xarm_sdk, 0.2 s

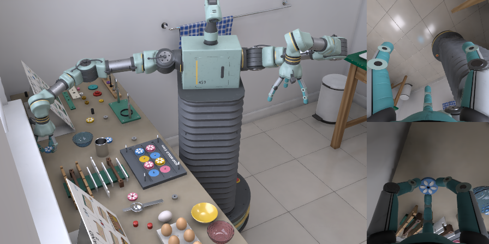R 296 -769 62, 2 -3 -100, -44 90 -4, 36, tips 0 -25 146, 23 14 146, -23 14 146. L 359 288 354, 0 0 -100, 34 -94 0, 142, tips 0 82 147, 71 -41 147, -71 -41 147. Base. Camera 1778 -188 1200, -83 3 -56, 4 100 -1
right.set_servo_cartesian([296.3, -769.3, 61.8, -177.9, 0.0, -153.9])
right.set_gripper_position(217)
right.move_thumb(0.0, -24.8, 146.3)
right.move_index(23.0, 13.6, 146.0)
right.move_middle(-23.2, 13.7, 146.2)
left.set_servo_cartesian([358.9, 287.5, 354.1, -179.8, 0.1, 19.9])
left.set_gripper_position(850)
left.move_thumb(0.0, 82.0, 146.6)
left.move_index(71.1, -41.0, 146.5)
left.move_middle(-71.1, -41.1, 146.5)
base.move(0.0, 0.0, 0.0)

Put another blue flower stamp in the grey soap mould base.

right.set_servo_cartesian([271.5, -734.4, 103.0, -178.0, 0.0, -146.4])
right.set_gripper_position(129)
right.move_thumb(0.0, -16.5, 143.7)
right.move_index(13.8, 7.9, 142.6)
right.move_middle(-12.9, 7.2, 142.5)
left.set_servo_cartesian([358.7, 287.5, 354.2, -179.9, 0.1, 19.9])
base.move(-0.1, 0.0, 0.0)
